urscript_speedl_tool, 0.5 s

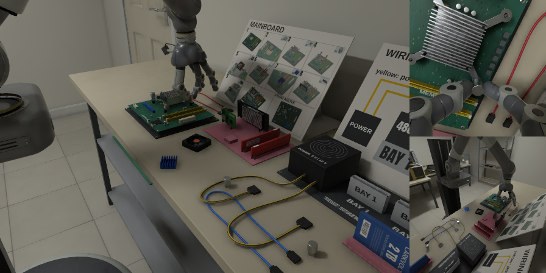R -55 374 998, 3 100 5, 62 -6 78, 11, tips 0 -18 176, 30 96 176, 0 16 177, -30 96 176. Camera 434, -1 47 88, 100 2 0

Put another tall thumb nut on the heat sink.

speedl(in_tool([0.001, 0.000, 0.001, -0.23, -0.05, 0.39]), a=5)
rq_move(230)
set_thumb([0.000, -0.019, 0.004])
set_index([0.000, 0.001, 0.002])
set_middle([0.000, 0.023, 0.006])
set_ring([0.000, 0.000, -0.001])
